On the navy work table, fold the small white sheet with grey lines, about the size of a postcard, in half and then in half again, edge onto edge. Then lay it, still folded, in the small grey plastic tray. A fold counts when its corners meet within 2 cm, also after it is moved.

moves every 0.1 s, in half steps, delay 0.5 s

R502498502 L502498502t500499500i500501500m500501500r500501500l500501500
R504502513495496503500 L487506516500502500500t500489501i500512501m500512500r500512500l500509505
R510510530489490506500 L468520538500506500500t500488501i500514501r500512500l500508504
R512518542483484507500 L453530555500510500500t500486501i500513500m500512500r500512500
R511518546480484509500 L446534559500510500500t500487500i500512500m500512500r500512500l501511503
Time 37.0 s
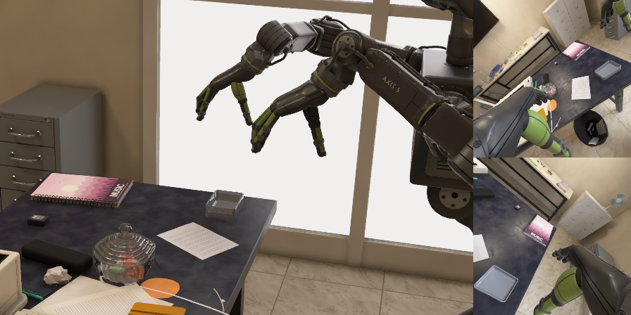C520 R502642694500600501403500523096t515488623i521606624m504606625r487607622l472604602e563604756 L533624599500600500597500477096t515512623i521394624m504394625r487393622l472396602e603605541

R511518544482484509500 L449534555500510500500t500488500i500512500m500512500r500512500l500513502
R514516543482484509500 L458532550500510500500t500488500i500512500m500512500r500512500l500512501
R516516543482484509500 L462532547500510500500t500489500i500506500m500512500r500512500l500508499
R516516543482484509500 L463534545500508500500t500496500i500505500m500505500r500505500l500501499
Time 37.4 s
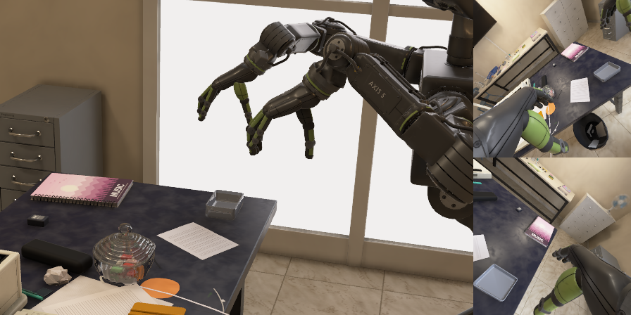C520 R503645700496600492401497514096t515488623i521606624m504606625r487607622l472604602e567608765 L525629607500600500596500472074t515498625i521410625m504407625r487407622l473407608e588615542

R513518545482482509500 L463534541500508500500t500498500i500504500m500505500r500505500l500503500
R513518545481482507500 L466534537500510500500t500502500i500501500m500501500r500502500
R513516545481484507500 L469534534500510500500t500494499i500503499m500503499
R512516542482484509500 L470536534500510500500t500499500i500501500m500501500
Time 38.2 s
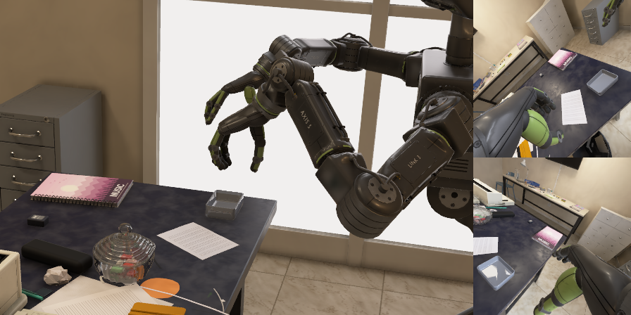C520 R507652716489593465401486493096t515488623i521606624m504606625r487607622l472604602e590623790 L509644624502600501591499460042t515483624i521426625m504426625r488425622l473424609e563635558

R509514532487488508500 L473570530502520500500
R506504515 L480566523502520500500
L487564516502518500500
L490562511502518500500
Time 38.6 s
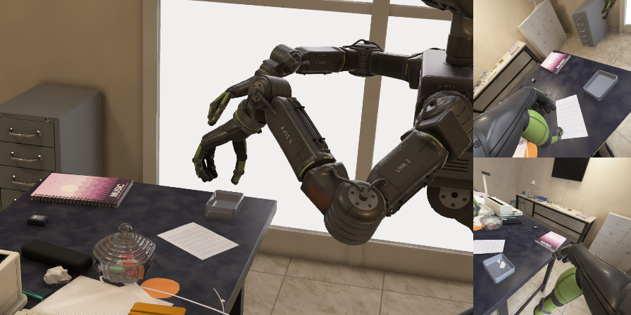C520 R509657725488587452404478484096t515488623i521606624m504606625r487607622l472604602e601628796 L500656632502600500586499450038t515480625i521427625m504426625r488425622l473424610e558642564

L495554505500518500500
L498546502500518500500
L500530502502514500500
L502512500
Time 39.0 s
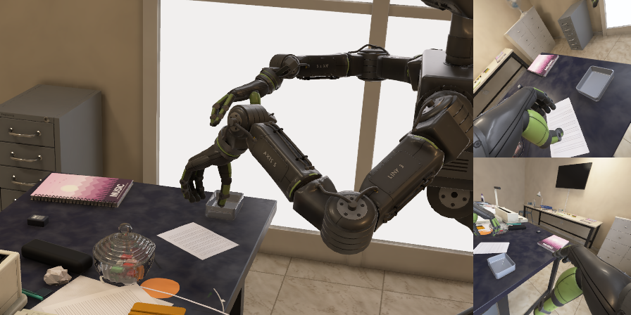C520 R510658729488584446406474480096t515488623i521606624m504606625r487607622l472604602e605631798 L495671638503600501578499438039t515480624i521426625m504426625r488425622l473424610e558649568

L502500498500502500500
hold
hold
hold
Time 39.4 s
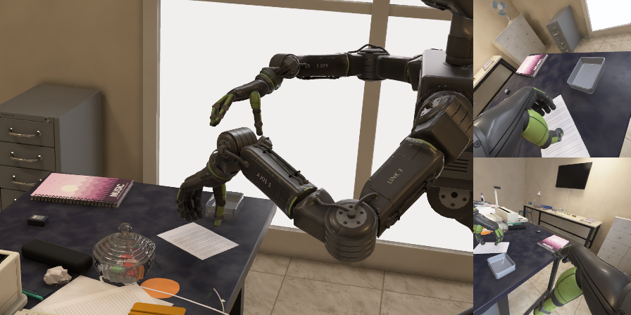C520 R510658729488584447406474480096t515488623i521606624m504606625r487607622l472604602e605631798 L494681639503600502570499428039t515480624i521426625m504426625r488425622l473424610e560652568

L502496500
R504496501 L504494501
hold
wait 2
L500500500
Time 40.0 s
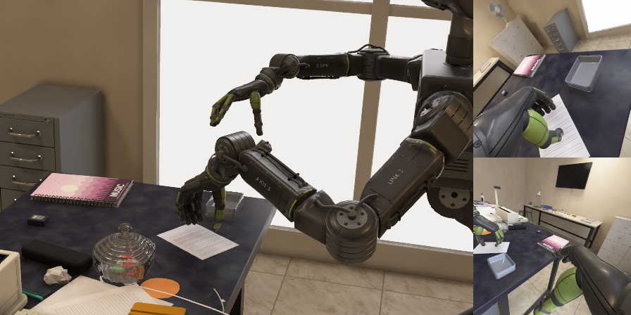C520 R510658729488584447406474480096t515488623i521606624m504606625r487607622l472604602e605631798 L494682638504600501569499428039t515480624i521426625m504426625r488425622l473424610e560652568

L500508500
L498518500
L498522498
L498520498
L500516500
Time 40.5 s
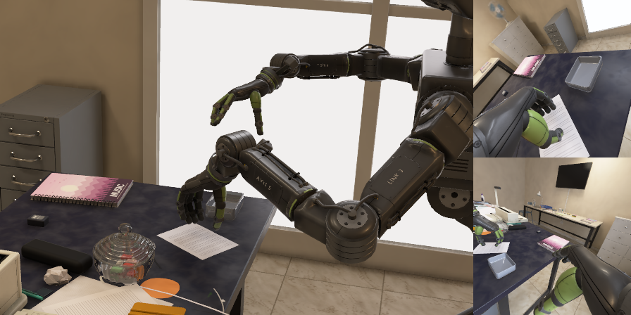C520 R511658729488584447406474480096t515488623i521606624m504606625r487607622l472604602e605630798 L494681638503600501569499428039t515480624i521426625m504426625r488425622l473424610e560652568

L500512500
L502508500
L502506500
L502508498
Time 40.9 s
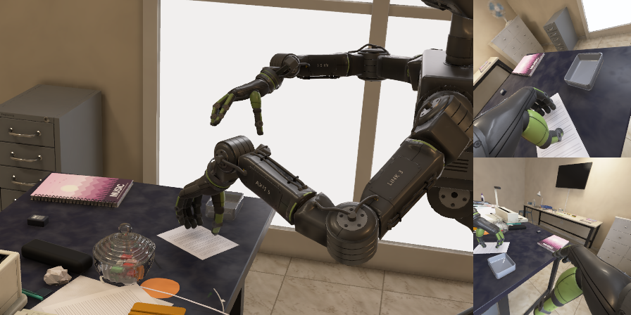C520 R511658729488584447406474480096t515488623i521606624m504606625r487607622l472604602e605630798 L494685638504600502569499428039t515480624i521426625m504426625r488425622l473424610e560654569

L502510498m500500501
hold
Lm500499501
R500498498
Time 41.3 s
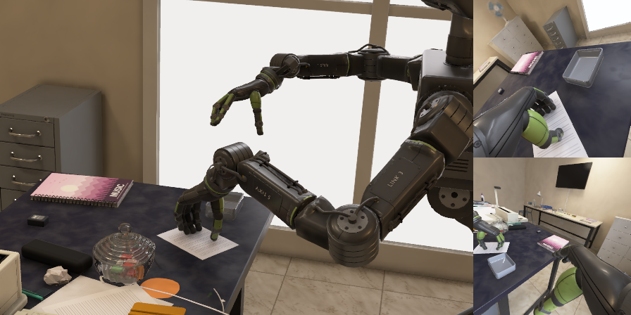C520 R511658729488584447406474480096t515488623i521606624m504606625r487607622l472604602e605630798 L493688638503600502569499428039t515480624i521426625m504426625r488425622l473424610e561655569

L504510499i500498501m500498502
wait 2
Li500497501m500497502
hold
L505512497498500498500
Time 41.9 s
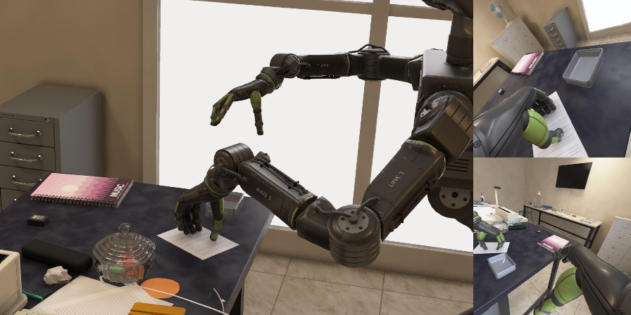C520 R511658729488584447406474480096t515488623i521606624m504606625r487607622l472604602e605631798 L493688639502600502569500428038t515480624i521427625m504427625r488425622l473424610e561655569

hold
L504510499498500498500i500497500m499496501
Li500496500
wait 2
Li501497500
L502510498500500498500
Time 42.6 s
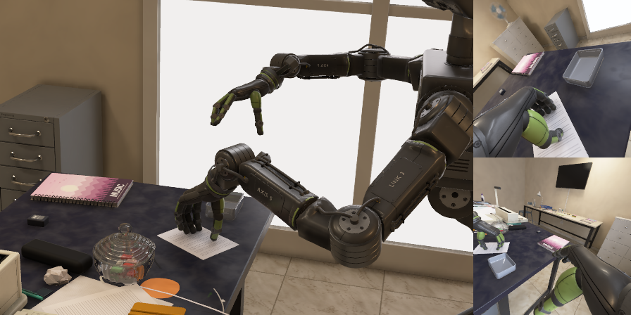C520 R511658729488584447406474480096t515488623i521606624m504606625r487607622l472604602e605630798 L493688639502600503569501428039t515480624i521426626m504427625r488425622l473424610e561655568

hold
Li500499500m500496502
Lt500499500i500501500m500498501r500505500l500504500
Lt500494499i499504499m500501500l500505500
Lt500492499i499505499m500502500
hold
Li500502500r500501500
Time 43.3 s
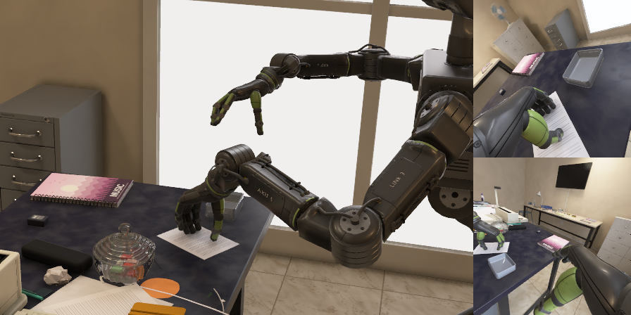C520 R511658729488584447406474480096t515488623i521606624m504606625r487607622l472604602e605630798 L493688639501600503569501428041t515481624i521424625m504426625r488425622l473424610e562655568

Lt500499501r500502500l500502500
Lt500501501i500500501
Lt501494499i500504500m500503500r500502500
Lt501485496i500509498m500506499r500502500l500502500
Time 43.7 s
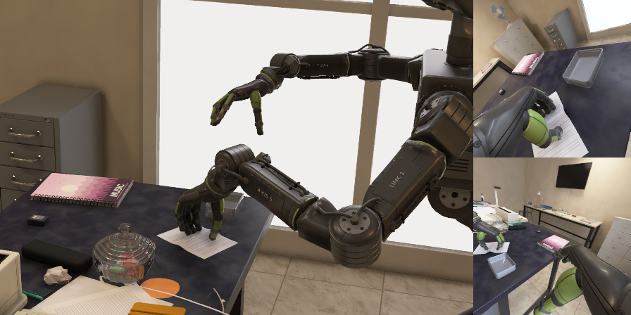C520 R511658729488584447406474480096t515488623i521606624m504606625r487607622l472604602e605630798 L493688639502600503569501428032t515475623i520428625m504428624r488430622l473429610e561655568

Lt502482495i500510498m500507499r500502500
Lt501489497r500503500l500503500
Lt500499500i500503500r500503500l500503500
L505506497t499505502i500499501m500500501r500504500l500504500
Lt499508503i500497501
Lt499508503m500499502r500502500l500502500
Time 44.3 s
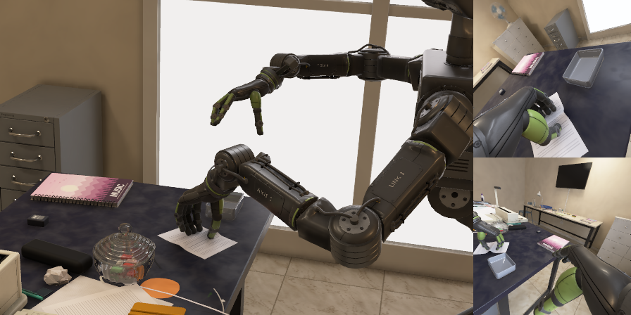C520 R511658729488584447406474480096t515488623i521606624m504606625r487607622l472604602e605630798 L493688639502600503569501428016t516465621i521434624m504433624r488433622l473431610e562655568

Li500497501l500502500
Lt499505501r500501500
Lt499504501i500498501
L502498498500500500500t500498500i500501501m500501501r500501500
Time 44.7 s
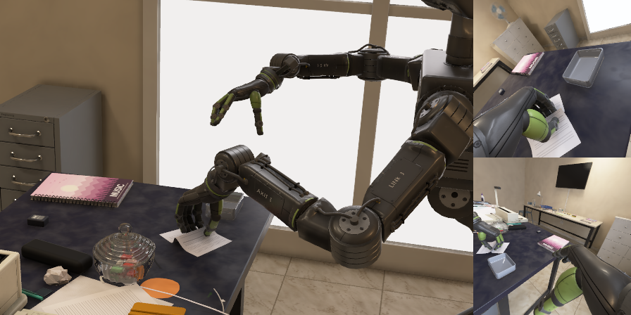C520 R511658729488584447406474480096t515488623i521606624m504606625r487607622l472604602e605630798 L493688639502600503569501428009t516461621i521438623m504436623r488437622l472435610e562655568

L502500498t501487496i500507498m500504499
L504498499t503476491i500513496m500507498r500501500l500501500
L504490499t503477490i500513496m500507498r500502500
L504478499495496495500t502484493m501505499l500502500
L507468497488490488500i499510497m501505499r500502500l500502500
L511464496480486483500t502483492i499512496m500505499r500503500l500503500
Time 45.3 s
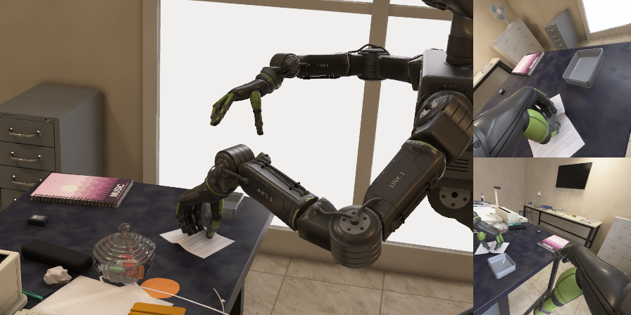C520 R511658729488584447406474480096t515488623i521606624m504606625r487607622l472604602e605631798 L493688639501600503569501428015t516466623i521436625m504437625r488439622l472438610e562655568

L511464494479484481500m500506498l500503500
L511464494479484481500t501485493i499512496m500505498r500503500
L511464494477484480500t501487494i499511496l500502500
L511468494477486476500t501489496i499510497m500504499
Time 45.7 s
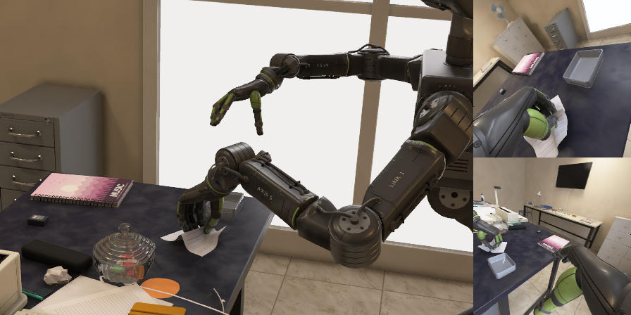C520 R511658728488584447406474480096t515488623i521606624m504606625r487607622l472604602e605630798 L494685638506600499572495430000t517455620i521441624m504442623r488441622l472440610e559653569

L511480494478492472500t501490496i500509497r500501500
L511492496476498470500t500492497
L511496496477500468500t500493498i500508498r500501500l500501500e463468541
L511494494477500468500t500495498i499507498m501503499e467458533
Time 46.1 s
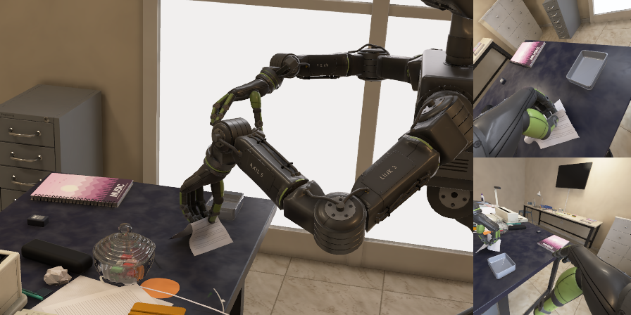C520 R511658729488584447406474480096t515488623i521606624m504606625r487607622l472604602e605630798 L497678636519597487577477440000t517455620i521442624m504443624r488444622l472442610e552648575

L511494492477500468500i499506498r500501500e469452532
L511496492479500468500t499497499l500501500e470456536
L511496494479500468500t499498500i500505499e474456536
L511496492478500470500e473462542
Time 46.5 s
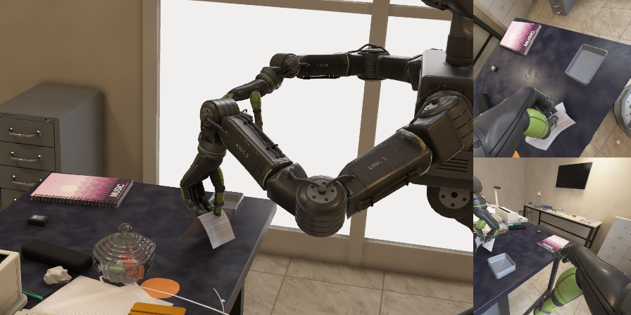C520 R511658729488584447406474480096t515488623i521606624m504606625r487607622l472604602e605630798 L499675635540588472572452450000t517455621i521442625m504443624r488446622l472443610e544643583

L511496492476500470500t500498500i500504499m500502500e479464543
L511498492477500468500t499499500r500501500e478456549
L511498492479500468500t499501500i500503499l501501500e480450552
L511498492479500468500t499502500i500502499e483448560
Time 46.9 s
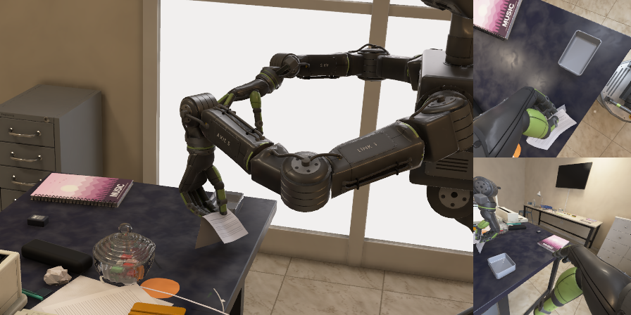C520 R511658729488584447406474480096t515488623i521606624m504606625r487607622l472604602e605630798 L502674632559569459557428460000t516456621i521442625m504443625r488447622l472445610e538634590

L514498490477500468500t499502501i500501500r500501500e485452571
L507504493481500477500t499502501e490470567
L496518499t500502501e494496554
L489530506502500502500l500501500e497514532
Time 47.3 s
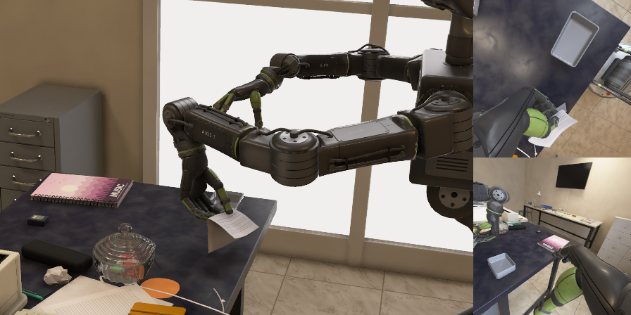C520 R511658729488584447406474480096t515488623i521606624m504606625r487607622l472604602e605630798 L505673631573545449537411474000t516457622i521443625m504443625r488447622l472445610e533624600

L484530510510500516500e500504502
L486526510516502525500
L491514505518502527500t500501500m499499500
L493508503520500527500
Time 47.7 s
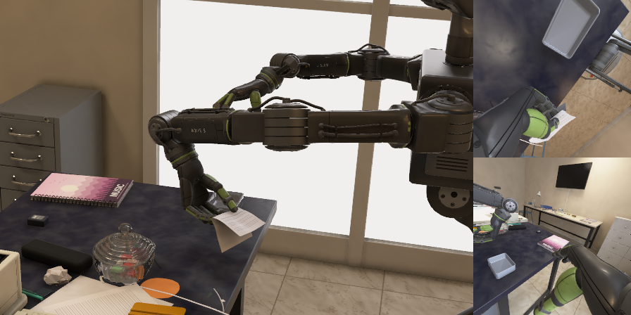C520 R511658729488584447406474480096t515488623i521606624m504606625r487607622l472604602e605630798 L507673629580522444518403487001t515460623i521443625m505445625r488448622l473446610e531618613

L496508501520500527500i500499500
L495506503520500527500
L495504503522500530500
L495504503523500532500
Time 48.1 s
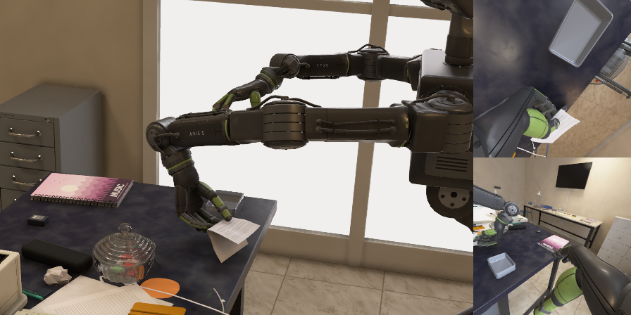C520 R511658729488584446406474480096t515488623i521606624m504606625r487607622l472604602e605630798 L503679632576536446530407479002t516461624i521444625m504445625r488448622l473447610e532617609

L495504503523500534500
L495504503523500534500
L495506503523500532500
L493506503523500532500
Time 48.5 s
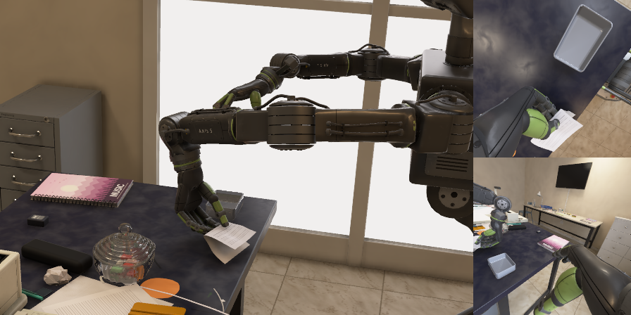C520 R511658729488584447406474480096t515488623i521606624m504606625r487607622l472604602e605630798 L502682633566558453547419467003t515462624i521443625m504444625r488448622l473447610e534614596

L493508505523500532500
L495508505522500530500
L498504502517500523500
L500502502513500518500
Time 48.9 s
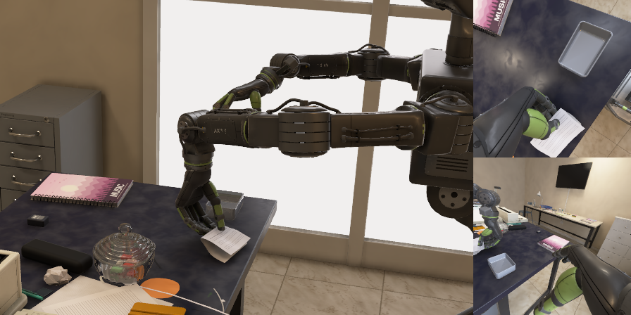C520 R511658729488584447406474480096t515488623i521606624m504606625r487607622l472604602e605630798 L500684634549580465565440454003t515462624i521443625m504444625r488448622l473447610e540613582

L500502502514500516500
L500502500510500514500
hold
L502498500502500502500
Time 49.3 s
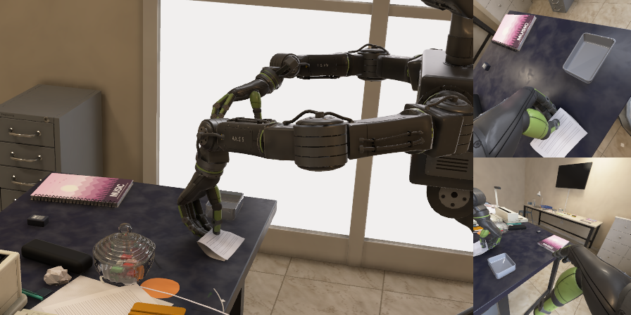C520 R511658729488584447406474480096t515488623i521606624m504606625r487607622l472604602e605630798 L497686636530593479576464447003t515462624i521443625m504444625r488448622l473447610e546615573

hold
hold
L495500503508500513500t500501500l500499500
L491500507518500527500t500502500i500499500m500499500r500497500l499496500
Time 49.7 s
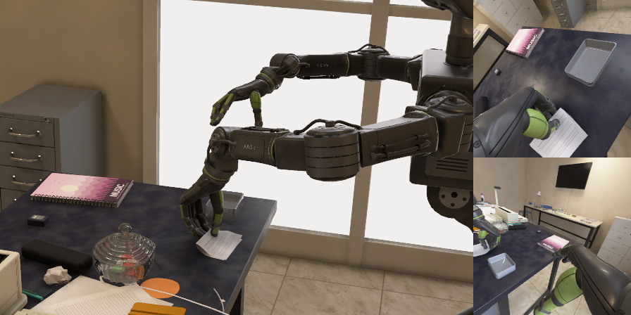C520 R511658729488584447406474480096t515488623i521606624m504606625r487607622l472604602e605630798 L496687636519597486580477444003t515462624i521442625m504444625r488448622l473447610e549616569

L495500503522500530500t500504500i500498500m500497500r500493500l499492500
L500500500520500527500m500496500r500492500
L502500500518500527500l500495500
L504498501518502525500
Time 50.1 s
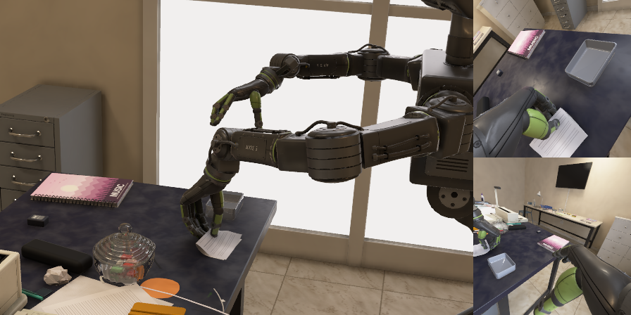C520 R511658729488584447406474480096t515488623i521606624m504606625r487607622l472604602e605630798 L496687637518598487580478444004t515462624i521442625m504444625r488448622l473447610e550617567

L504498499512502516500
hold
hold
L502494500t500501500m500499500r500503500l500503500
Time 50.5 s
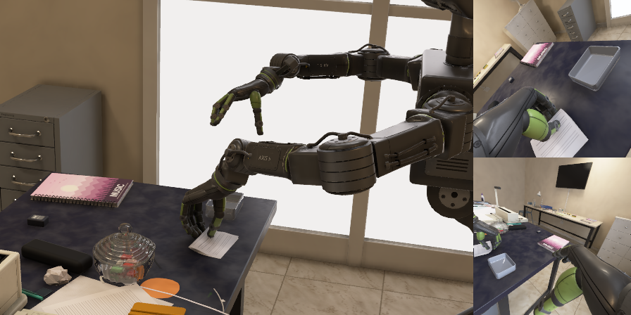C520 R511658728488584447406474480096t515488623i521606624m504606625r487607622l472604602e605630798 L494687638497600502582504443010t515465624i521441625m504441625r488441622l472439610e556621561

L502488500t500508501i500493501m500492501r499495501l500496501
L502476500t499520501i500480501m500482501r499482501l499483502
L500464500500502500500t500527501i500474500m501479501r500476501l500473500
L496448501498512500500t500522500i500479500m501479500r501477499l499478498
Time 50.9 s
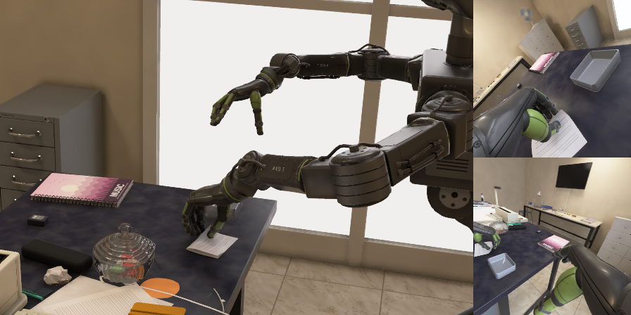C520 R511658728488584447406474480096t515488623i521606624m504606625r487607622l472604602e605630798 L494687638487599509581516443011t515466624i521440625m504440625r488440622l472438610e559622558

Re500500500 L493438505496522497500i500488499l502489498e498466502
L491444505498524498500m500493499r500493499l502495498e495468505
L491454505498524500500
L491462505498522500500l500497499
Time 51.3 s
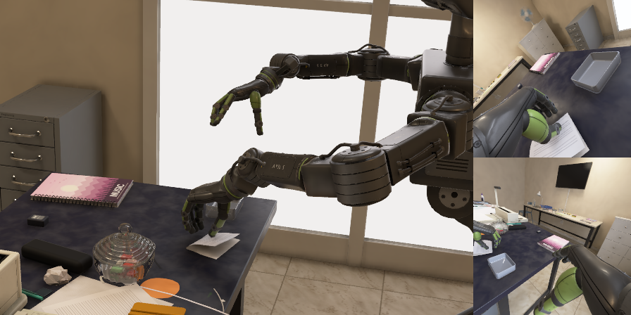C520 R511658728488584447406474480096t515488623i521606624m504606625r487607622l472604602e605630798 L494684638487599509581515443036t515478625i521427626m503427626r487429623l471427612e560621558

L491466505496524499500l500499500
L486476500496528497500
L480486497496534497500
L478492497496536497500
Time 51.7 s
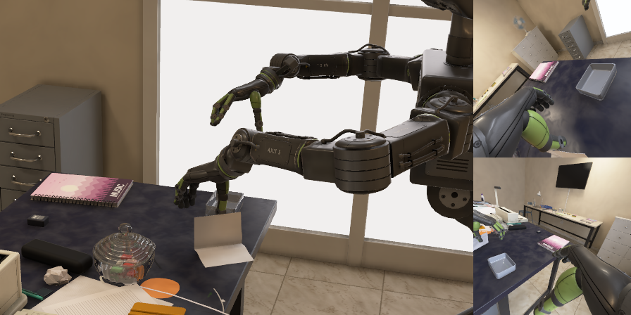C520 R511658729488584447406474480096t515488623i521606624m504606625r487607622l472604602e605630798 L492673639489599509571514431070t515495625i521411625m504411625r488411622l473410609e559615558

L480492497496538499500
L480492497496538499500
L478492499496538499500
L478492499494536499500
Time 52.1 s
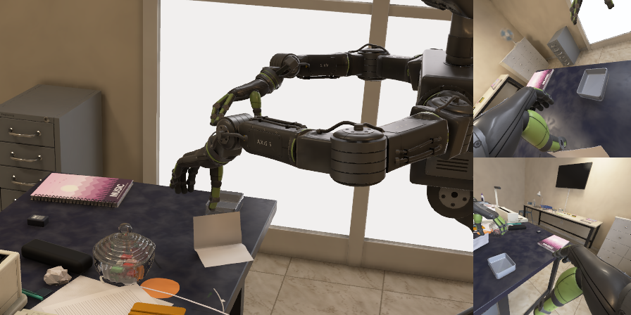C520 R511658729488584447406474480096t515488623i521606624m504606625r487607622l472604602e605630798 L489667639492599508557511418071t515496625i521410625m504410625r487411622l473409608e556614561

L482494497494536497500e467500543
L492498497496536497500e472502538
L500504498496536499500e476506535
L506510499496534499500
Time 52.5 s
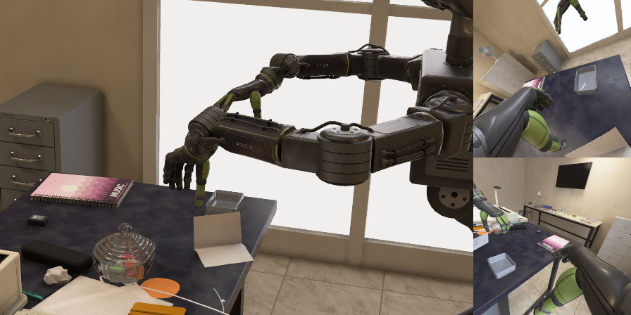C520 R511658728488584447406474480096t515488623i521606624m504606625r487607622l472604602e605630798 L484666638496600507532508406071t515496625i521410625m504410625r487411622l473409608e550616567

L508510499496534499500
L507510497496534499500
L507510497496534497500
L509522497496530497500
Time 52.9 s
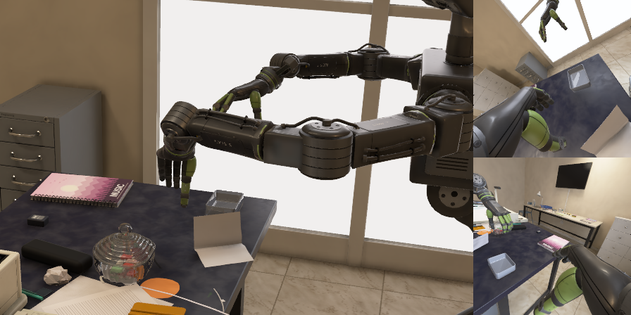C520 R510658729488584447406474480096t515488623i521606624m504606625r487607622l472604602e605630798 L481665638499600505506505400071t515496625i521410625m504410625r487411622l473409608e544617575

L510534498496524499500
L511540496496522499500e493512521
L509538497496520499500e492510523
L506524499498512500500
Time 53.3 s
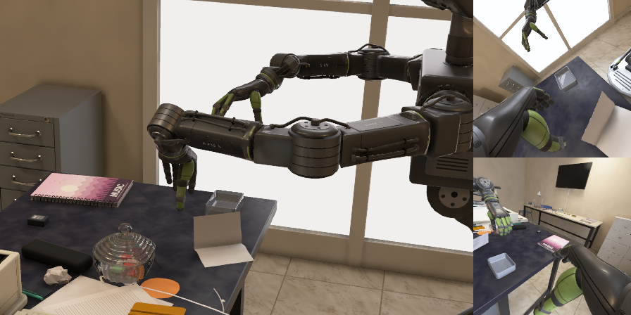C520 R511658729488584447406474480096t515488623i521606624m504606625r487607622l472604602e605630798 L482668637500600503480503402071t515496625i521410625m504410625r487411622l473409608e540619582

hold
hold
L500470500500510500500t500495500i500506500m500506500r500505500l500505501
L500444498500522500500t500489500i500512500m500512500r500511500l500512501
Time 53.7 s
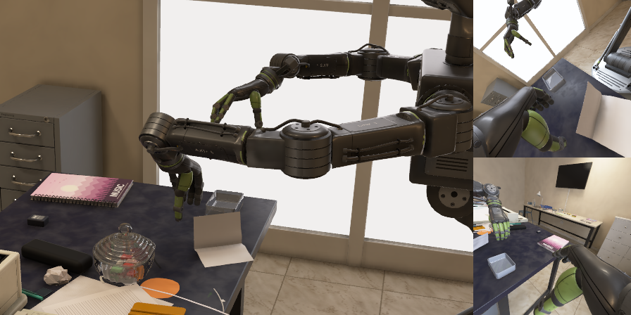C520 R511658729488584447406474480096t515488623i521606624m504606625r487607622l472604602e605630798 L484676636501600500462501407071t515496625i521410625m504410625r487411622l473409608e538621587

L512438488498532500500t500489500i500512500m500512500r500511500l500512500
L527452472498536500500t500490500i500505500m500505500r500505500l500504500
L534470463500534500500t500497500i500504500m500504500r500505500l500503500
L535482457500530500500t500498500i500503500
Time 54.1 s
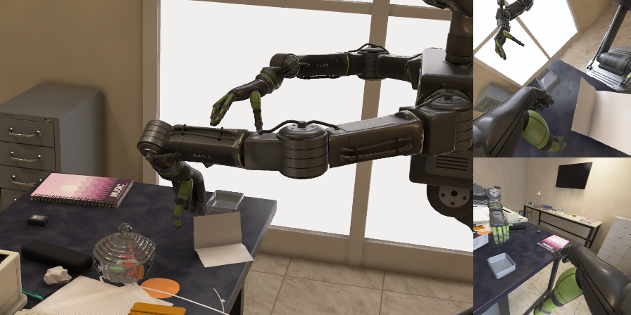C520 R511658729488584447406474480096t515488623i521606624m504606625r487607622l472604602e605630798 L485678636502600499459500409070t515496625i521411625m504411625r487411622l473409609e537621588

Re496500499 L533488457498528500500t500499500m500501500e512488476
L533490459498528500500t500491498i500506499m500503499
L540496452500528500500t500497500i500502500m500501500
L545502444500530500500t500501500i500499500
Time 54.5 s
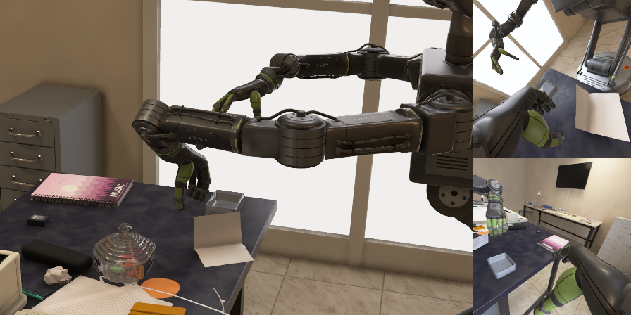C520 R511658729488584446406474480096t515488623i521606624m504606625r487607622l472604602e605630798 L488667633501600499438500421046t515483625i521422625m504422625r487421622l473420610e537617588

L548508439498532500500
L545512442498534500500t500502500
L531536458500534500500
L513560480500530500500e498516502
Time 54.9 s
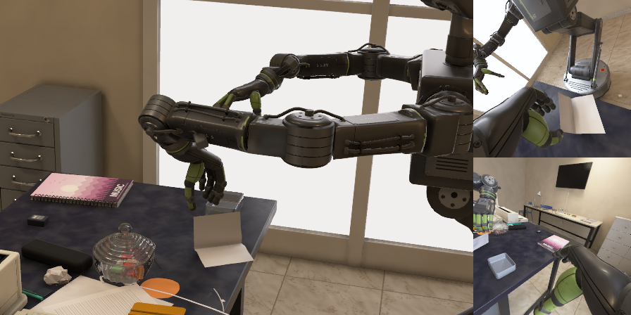C520 R511658729488584446406474480096t515488623i521606624m504606625r487607622l472604602e605630798 L496665622500600498421499439036t515478624i521428625m504426625r487425622l473423610e541615581

L502572498498518500500
L499570508
L499556508
L499536506500500500500
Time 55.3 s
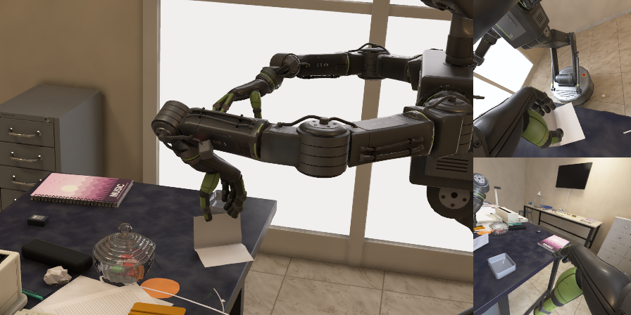C520 R511658728488584447406474480096t515488623i521606624m504606625r487607622l472604602e605630798 L504669610498600498408498460041t515481624i521425625m504425625r487425622l473423610e546617573

L501516504
hold
L502498500
hold
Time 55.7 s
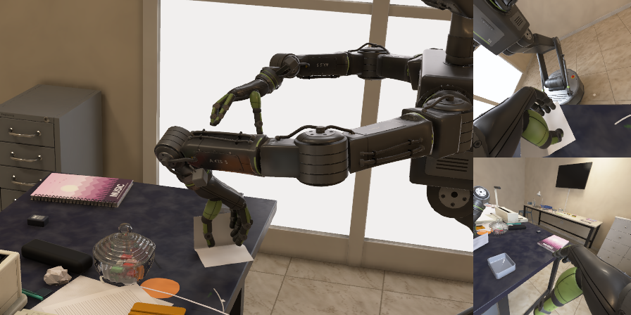C520 R510658729488584447406474480096t515488623i521606624m504606625r487607622l472604602e605630798 L504684611499600497406498467041t515481624i521425625m504425625r487425622l473423610e544622575

hold
L502504500502500500500
L502508500
L502508500
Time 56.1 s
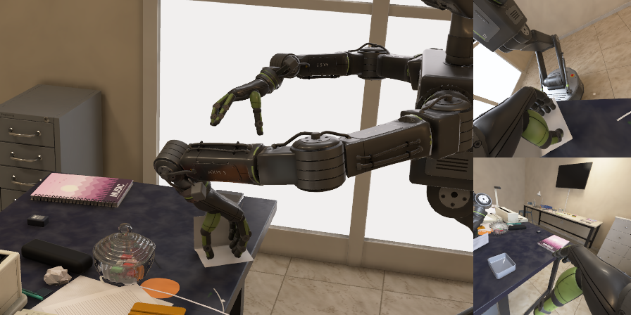C520 R511658728488584447406474480096t515488623i521606624m504606625r487607622l472604602e605630798 L504686611499600497405498467041t515481624i521425625m504425625r487425622l473423610e544623576

L502504500500498500500
L499502504500484500500
L497502508500470500500
L494502511500464500500
L494500511500462500500
